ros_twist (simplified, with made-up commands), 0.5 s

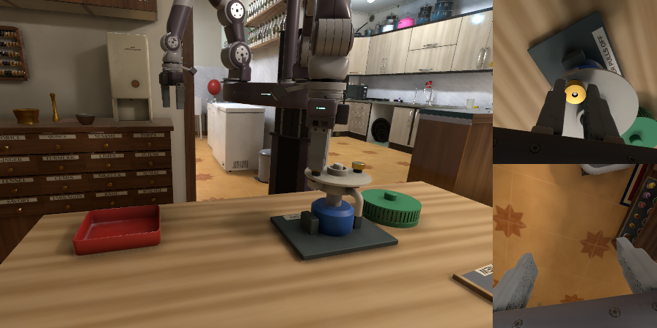R 321 -260 226, 0 0 -100, 0 100 0, 94. L 405 445 166, 0 0 -100, -90 -43 0, 24. Base. Camera 873 717 305, -68 -68 -27, -72 70 3

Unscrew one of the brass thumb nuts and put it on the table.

right_twist: {linear: {x: 0.000, y: 0.000, z: 0.000}, angular: {x: 0.00, y: 0.00, z: 0.00}}
right_gripper: {position: 0.094}
left_twist: {linear: {x: -0.001, y: 0.000, z: 0.000}, angular: {x: 0.01, y: 0.01, z: 1.99}}
left_gripper: {position: 0.000}
cmd_vel: {linear: {x: 0.000, y: 0.000}, angular: {z: 0.000}}
